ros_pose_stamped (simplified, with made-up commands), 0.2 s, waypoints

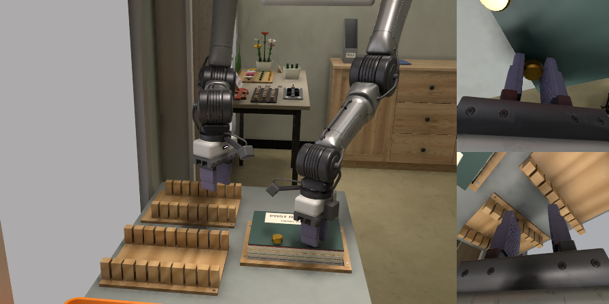R 436 -228 174, 0 1 -100, 84 -54 0, 38. L 478 -7 69, 0 0 -100, -84 55 0, 24. Camera 1449 -102 593, -94 -9 -32, -10 100 0
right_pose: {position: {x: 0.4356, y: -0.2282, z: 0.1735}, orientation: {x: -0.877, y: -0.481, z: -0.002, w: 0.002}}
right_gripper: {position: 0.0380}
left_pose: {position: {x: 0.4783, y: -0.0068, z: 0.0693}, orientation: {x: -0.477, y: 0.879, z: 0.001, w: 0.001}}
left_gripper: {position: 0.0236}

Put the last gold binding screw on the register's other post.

right_pose: {position: {x: 0.4357, y: -0.2282, z: 0.1736}, orientation: {x: -0.876, y: -0.483, z: -0.002, w: 0.002}}
left_pose: {position: {x: 0.4788, y: -0.0067, z: 0.0664}, orientation: {x: -0.426, y: 0.905, z: 0.000, w: 0.001}}
left_gripper: {position: 0.0003}
